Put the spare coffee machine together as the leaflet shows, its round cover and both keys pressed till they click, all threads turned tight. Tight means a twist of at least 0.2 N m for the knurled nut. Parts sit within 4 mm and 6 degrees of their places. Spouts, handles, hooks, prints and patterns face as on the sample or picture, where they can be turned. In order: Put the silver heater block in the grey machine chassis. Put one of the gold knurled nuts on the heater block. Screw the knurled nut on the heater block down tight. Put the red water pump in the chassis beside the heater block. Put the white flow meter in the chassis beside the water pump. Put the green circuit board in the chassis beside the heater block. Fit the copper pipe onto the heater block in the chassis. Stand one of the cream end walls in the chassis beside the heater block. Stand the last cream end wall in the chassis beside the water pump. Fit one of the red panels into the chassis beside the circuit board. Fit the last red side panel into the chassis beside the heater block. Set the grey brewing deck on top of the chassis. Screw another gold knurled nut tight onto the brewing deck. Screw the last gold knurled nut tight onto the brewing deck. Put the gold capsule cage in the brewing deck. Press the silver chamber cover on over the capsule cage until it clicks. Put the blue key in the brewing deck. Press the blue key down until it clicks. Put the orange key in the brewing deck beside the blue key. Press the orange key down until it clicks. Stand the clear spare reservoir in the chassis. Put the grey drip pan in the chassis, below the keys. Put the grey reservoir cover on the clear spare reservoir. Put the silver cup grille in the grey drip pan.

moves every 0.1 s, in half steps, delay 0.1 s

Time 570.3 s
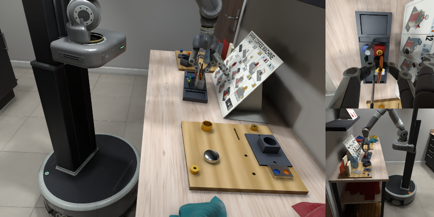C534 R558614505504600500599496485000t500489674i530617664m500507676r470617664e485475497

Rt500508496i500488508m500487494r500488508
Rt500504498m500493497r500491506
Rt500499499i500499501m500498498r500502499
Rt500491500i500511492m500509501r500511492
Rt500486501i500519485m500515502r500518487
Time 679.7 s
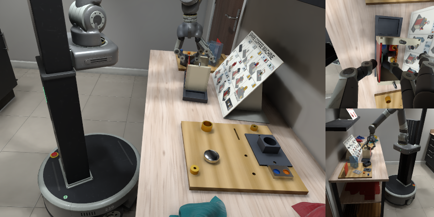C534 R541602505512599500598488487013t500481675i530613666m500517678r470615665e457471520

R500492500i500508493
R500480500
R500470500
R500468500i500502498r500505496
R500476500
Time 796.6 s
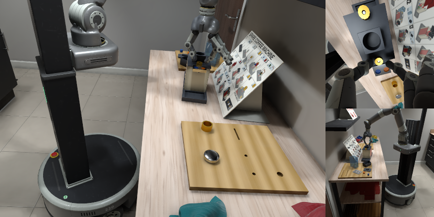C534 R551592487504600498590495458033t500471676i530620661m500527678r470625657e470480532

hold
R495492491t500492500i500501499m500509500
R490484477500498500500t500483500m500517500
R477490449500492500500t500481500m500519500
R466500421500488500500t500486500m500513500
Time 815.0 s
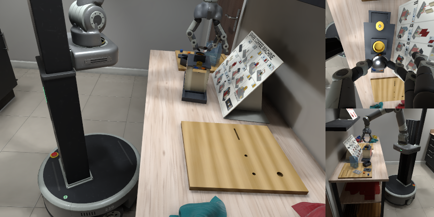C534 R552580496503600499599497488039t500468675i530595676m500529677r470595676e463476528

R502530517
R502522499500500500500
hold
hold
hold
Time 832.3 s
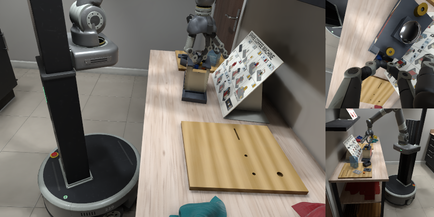C534 R545589477506600502592494539000t500491675i530615665m500508677r470617663e465474518

R500508500i500495503m500499499r500492505
R500514500t500500499i500498501r500492505
R500516500i500501499r500496502
R498518501t500503498m500495498r500501500
R497522500t500504499i500505497m500494499r500505497
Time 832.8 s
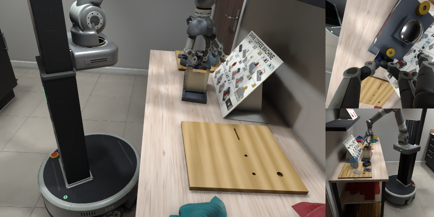C534 R546591477506600502592494539000t500489675i530607671m500509677r470606670e466474518

R499526498t500505499i500506496m500494499r500507496
R499526498500500503500i500506496m500493499r500506496
R499520498i500504497r500505496
R500508500t500504499m500494499
R498500501t500505499i500502498m500493499r500502498
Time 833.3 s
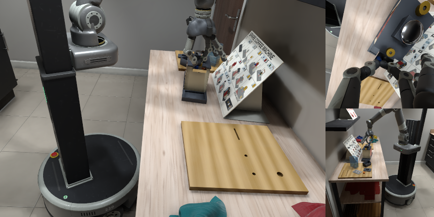C534 R546591477506600502592493539000t500489675i530614666m500509676r470614666e467474518

R497500500t500506499m500492498
hold
hold
R500502500
R500496500t500503499i500501500m500494498r500501500
R500480500t500492500i500504497m500505500r500504497
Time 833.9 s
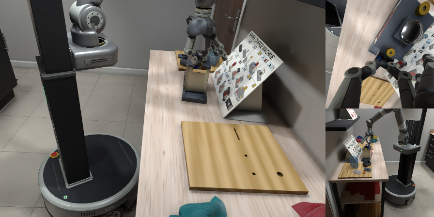C534 R545591477505600502592494539000t500491676i530616664m500509678r470616664e466474518

R502464514t500478500i500507495m500519500r500507495
R503454550501498502500t500473500i500507494m500526500r500507494
R507456584504494502500t500477500r500506495
R509464606505494503500e472494516
R512468614505494503500e480500523
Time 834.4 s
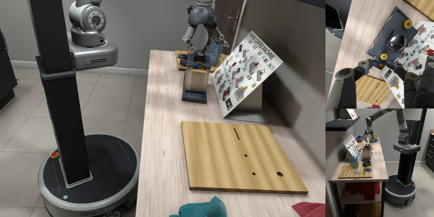C534 R546582488505600504591494541040t500468676i530623658m500531678r470623659e459471517

R511472620505494503500e484500522
R511474620505494503500e491502523
R510480618505492503500e499506530
R511490620508492503500
R512502621508494503500
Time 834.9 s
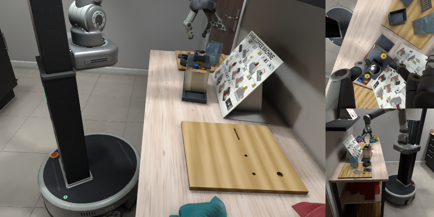C534 R549574521502600508589495546051t500462676i530624657m500536678r470625657e455472524

R512512621505494503500
R511524620505494503500
R510536618507494502500
R512546611507494502500e524536556
R511554607507494502500e526542557
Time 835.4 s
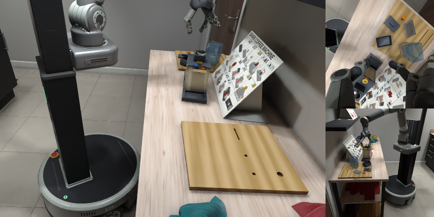C534 R552579555498599513586495551051t500462676i530624657m500536678r470625657e460478537

R511562604507494502500e527544553
R510568600506494500500e529546552
R510572597506494500500e529550552
R510574597506494500500
R511574599506496500500
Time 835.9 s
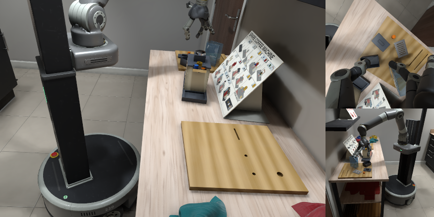C534 R554596584494598517583496556051t500462676i530624657m500536678r470625657e468492553

R512570593507496502500
R509566584506496500500
R509558569506496500500
R505546543
R506532516
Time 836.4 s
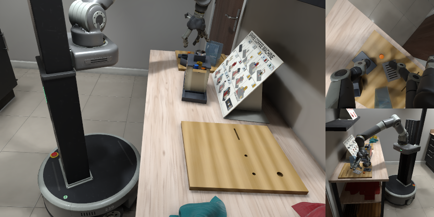C534 R556615609490597520580496560051t500462676i530624657m500536678r470625657e477509565

R504514502
hold
hold
hold
hold
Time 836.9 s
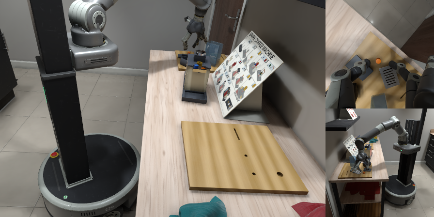C534 R557619611491597521580495559051t500462676i530624657m500536678r470625657e478512566

hold
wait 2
R500510497t500509500m500492500
R500520497t500512500m500488500e501512507
R500528497t500512500m500488500e502516509
R502528499t500512500m500488500e504514507
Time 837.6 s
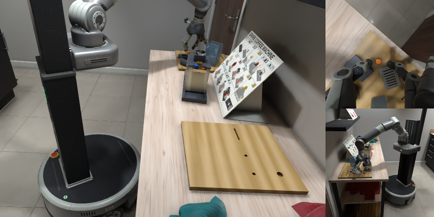C534 R557622611491597521580495559036t500469676i530624657m500528678r470625657e479513566

R500526500t500512500m500488500
R500520500t500503499m500496499
R499512498t500510497i500497502m500486495r500497502
Rt500503499i500500499m500496499r500499500
Rt500511497i500497503m500484495r500498502
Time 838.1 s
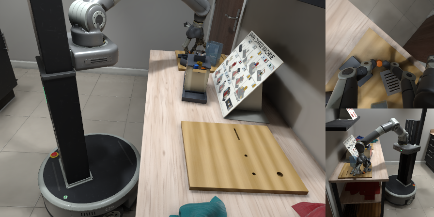C534 R557627611491597521580495559013t500480675i530623659m500516677r470622659e480516568

Rt500519493i500494505m500474488r500498502
Rt500522490m500468483r500495504
Rt500519492i500491507m500471486r500492506
Rt500513495i500493505m500479491r500491507
Rt500509497i500496503m500486495r500492506
